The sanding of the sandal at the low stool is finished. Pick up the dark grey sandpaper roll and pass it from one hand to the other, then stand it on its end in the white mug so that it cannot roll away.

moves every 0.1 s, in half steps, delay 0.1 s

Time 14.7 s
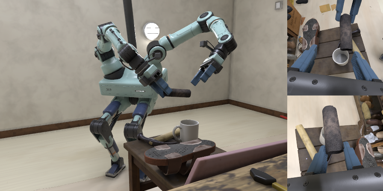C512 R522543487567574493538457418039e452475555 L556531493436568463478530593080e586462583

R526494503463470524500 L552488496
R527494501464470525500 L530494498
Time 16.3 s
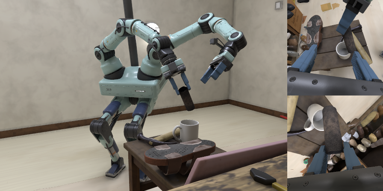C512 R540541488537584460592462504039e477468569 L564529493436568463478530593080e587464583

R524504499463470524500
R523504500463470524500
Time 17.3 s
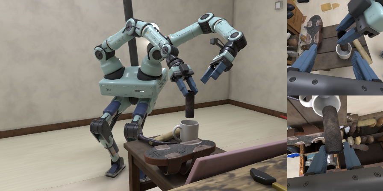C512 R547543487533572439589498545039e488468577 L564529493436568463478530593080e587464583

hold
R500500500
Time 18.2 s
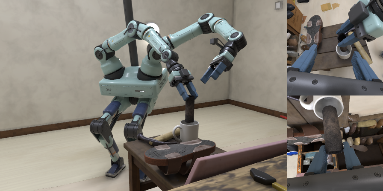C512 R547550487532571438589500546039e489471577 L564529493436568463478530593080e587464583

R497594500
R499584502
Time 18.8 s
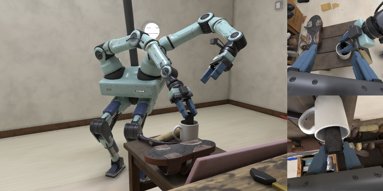C512 R547568487533571438589500546039e493485575 L564529493436568463478530593080e587464583

R500520500
R500512500
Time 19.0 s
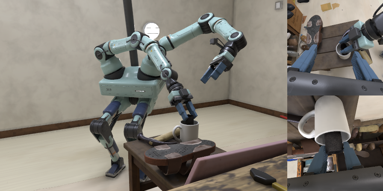C512 R547570487533571438589500546039e493486575 L564529493436568463478530593080e587464583

hold
hold
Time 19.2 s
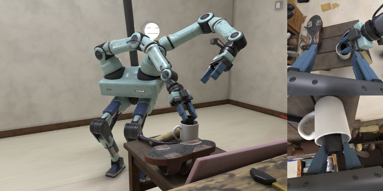C512 R547571487533571438589500546039e493487575 L564529493436568463478530593080e587464583

hold
R500502500502500501517
hold
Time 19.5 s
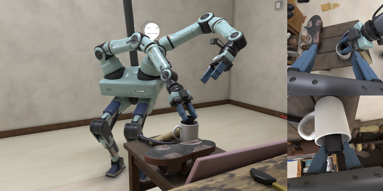C512 R547571487533571437589500546039e493487575 L564529493436568463478530593080e587464583

hold
hold
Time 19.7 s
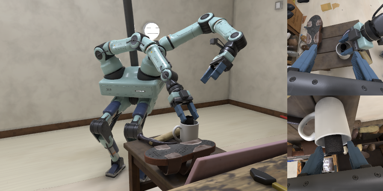C512 R546571487532571438589500546056e493487575 L564529493436568463478530593080e587464583

R500488500500500500519
R499470502
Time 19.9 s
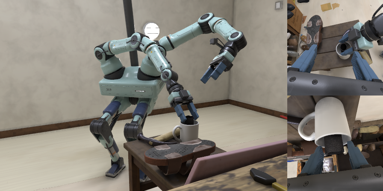C512 R546571487532572438589500546070e493487575 L564529493436568463478530593080e587464583

R498444506
R495418509
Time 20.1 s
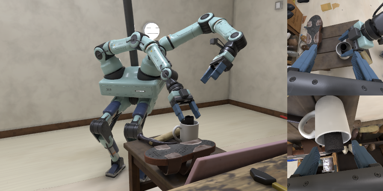C512 R546568487532572438589500546075e493484575 L564529493436568463478530593080e587464583

R493400515
R488390521
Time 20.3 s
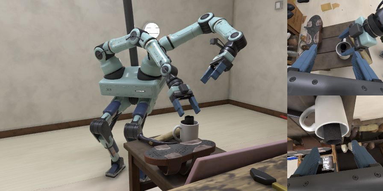C512 R546561488532571438589500546075e492478577 L564529493436568463478530593080e587464583

R487394526
R484404526501500498500
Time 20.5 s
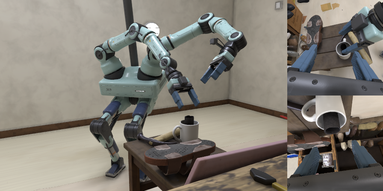C512 R545552490532571438589500547075e490471579 L564529493436568463478530593080e587464583

R487420523
R489436520
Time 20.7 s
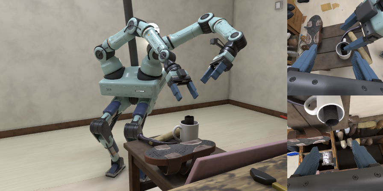C512 R544547491533571438589500547075e489467580 L564529493436568463478530593080e587464583

R493456515
hold
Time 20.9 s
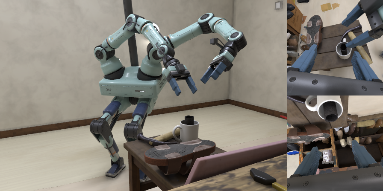C512 R543542493533571438588499547075e488462582 L564529493436568463478530593080e587464583

hold
R500496500
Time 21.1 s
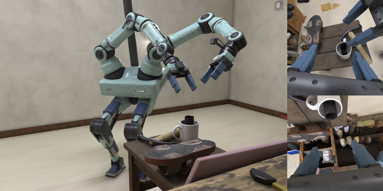C512 R543540494533571438588500547075e487460583 L564529493436568463478530593080e587464583

hold
hold
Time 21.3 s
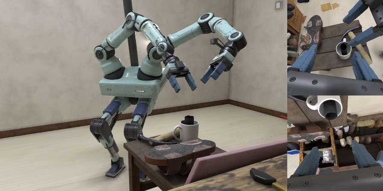C512 R543540494533571438588500547075e487460583 L564529493436568463478530593080e587464583

hold
hold
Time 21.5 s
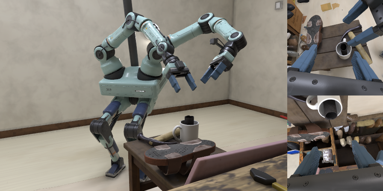C512 R543540493533571438588500547075e487460583 L564529493436568463478530593080e587464583

hold
hold
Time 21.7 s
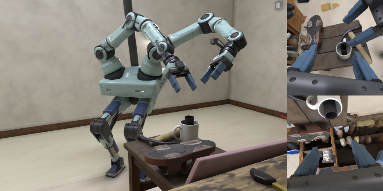C512 R543540493533571438588500547075e487460583 L564529493436568463478530593080e587464583

hold
hold
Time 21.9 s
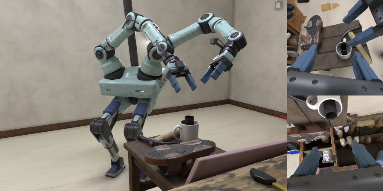C512 R543540493533571438588500547075e487460583 L564529493436568463478530593080e587464583

done
